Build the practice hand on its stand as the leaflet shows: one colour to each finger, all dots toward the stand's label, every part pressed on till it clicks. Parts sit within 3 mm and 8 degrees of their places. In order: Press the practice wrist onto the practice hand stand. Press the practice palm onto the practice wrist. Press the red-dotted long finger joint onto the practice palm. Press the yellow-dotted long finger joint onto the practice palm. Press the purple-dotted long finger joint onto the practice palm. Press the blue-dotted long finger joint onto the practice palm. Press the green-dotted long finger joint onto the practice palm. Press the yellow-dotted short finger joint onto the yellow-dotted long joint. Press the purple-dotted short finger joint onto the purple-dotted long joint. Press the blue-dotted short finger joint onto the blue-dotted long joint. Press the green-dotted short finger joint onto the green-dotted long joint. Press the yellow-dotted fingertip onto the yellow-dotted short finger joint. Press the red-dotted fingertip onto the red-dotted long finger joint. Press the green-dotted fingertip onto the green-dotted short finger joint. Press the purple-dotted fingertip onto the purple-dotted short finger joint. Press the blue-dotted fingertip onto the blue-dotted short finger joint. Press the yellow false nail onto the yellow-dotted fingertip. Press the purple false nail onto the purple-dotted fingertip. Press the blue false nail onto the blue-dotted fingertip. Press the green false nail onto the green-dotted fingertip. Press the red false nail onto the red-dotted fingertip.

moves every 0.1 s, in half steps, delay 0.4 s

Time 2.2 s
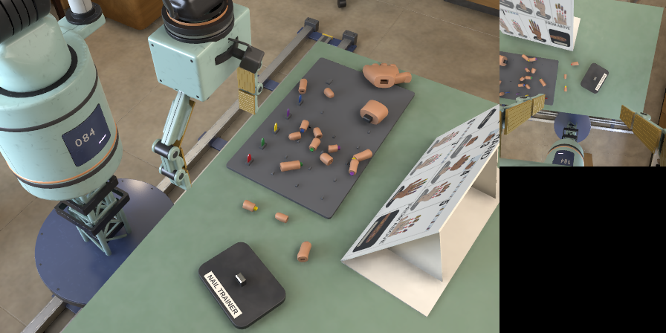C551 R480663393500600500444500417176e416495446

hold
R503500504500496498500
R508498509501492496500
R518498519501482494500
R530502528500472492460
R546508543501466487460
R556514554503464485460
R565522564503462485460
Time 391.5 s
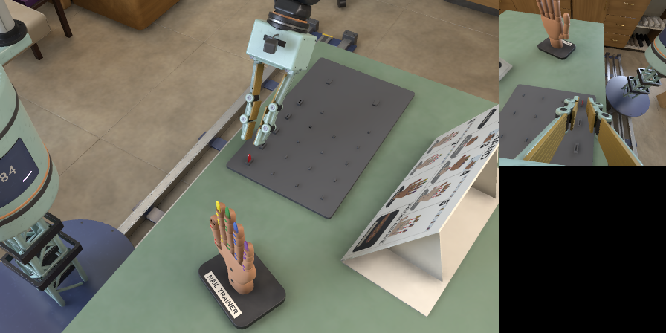C551 R495723455467581452417500556022e476546481

hold
hold
hold
R494512491500500498492
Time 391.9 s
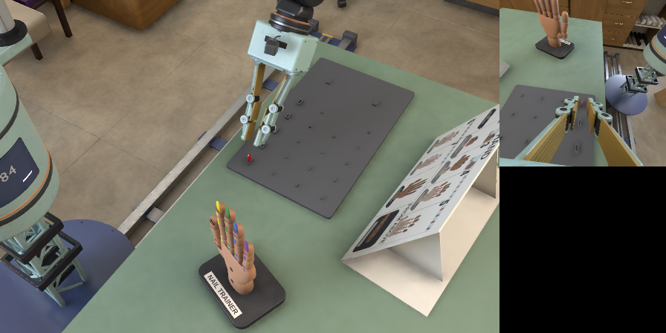C551 R495723454467582453418500557022e477546480

R488526484500498498500
R486532481
R488528484
R492520489
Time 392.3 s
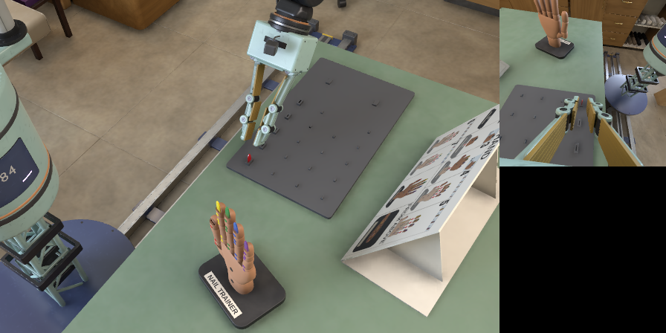C551 R494723454467582453418500557022e477546480

R494514493
R497506496
R500504498
R500502498
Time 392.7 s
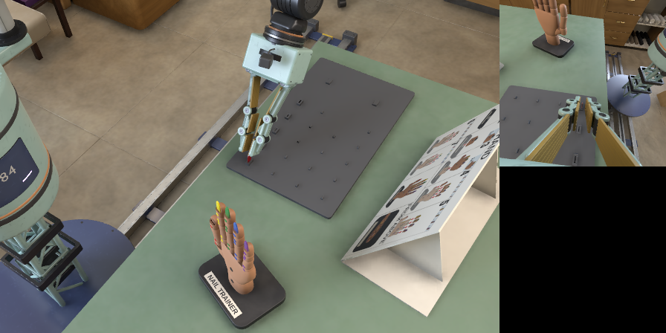C551 R492729450468582453418500557014e479550479

hold
hold
R500500500500500500486
hold
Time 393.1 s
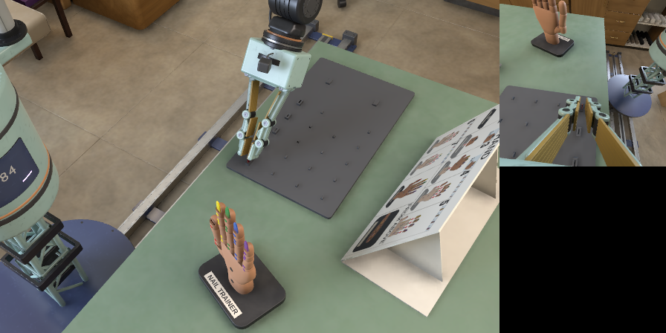C551 R492730450468582453418500557014e480550479

hold
hold
hold
hold
hold
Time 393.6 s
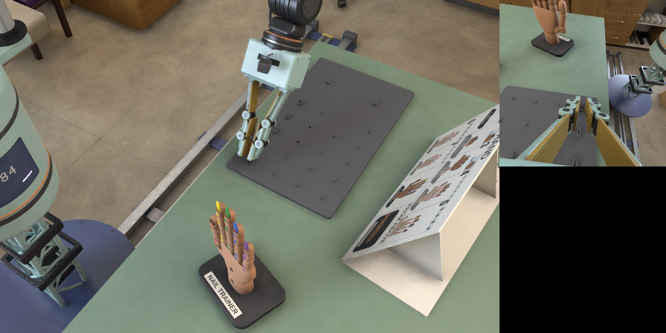C551 R492731450468582453417500557006e480550478

hold
R500494500
R500486500
R498472500
R498464500
R500464500
